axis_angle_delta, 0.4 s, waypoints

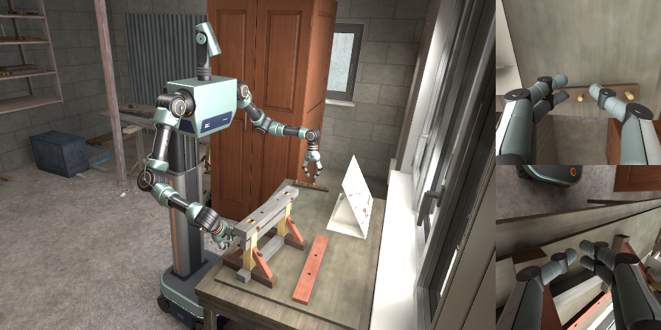R 418 -287 89, -2 62 -79, -15 78 61, 3, tips 0 -11 146, 12 10 147, -12 9 147. L 464 454 125, 14 -11 -98, -99 -7 -13, 28, tips 0 23 146, 12 -22 147, -12 -22 146. Base. Camera 1072 -1170 915, -50 77 -40, 83 56 3

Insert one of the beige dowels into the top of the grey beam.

right position: 0.0 0.0 0.0; thumb: 0.0 0.0 0.0; middle: 0.0 0.0 0.0
left position: -0.6 4.8 -1.5; rotation: 0.42 0.61 0.68 13.1; gripper: 2.8; thumb: 0.0 0.0 0.0; index: 0.0 0.0 0.0; middle: 0.0 0.0 0.0
base: 0.0 0.0 0.0
